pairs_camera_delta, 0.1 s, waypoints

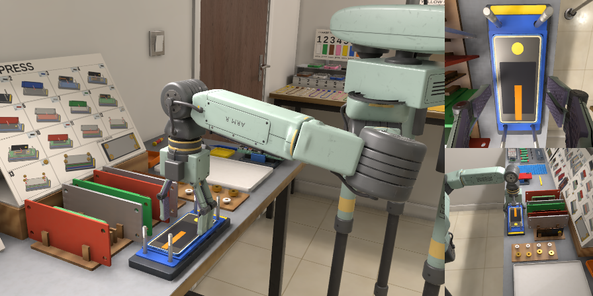R -76 143 851, -3 95 31, 89 17 -43, 83. Base. Camera 1306, 3 -95 -31

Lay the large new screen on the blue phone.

position x=+1 y=-5 z=-2 rotation rx=-0.3 ry=+0.0 rz=-0.4 | base forward=+0 left=+0 turn_left=+0.0
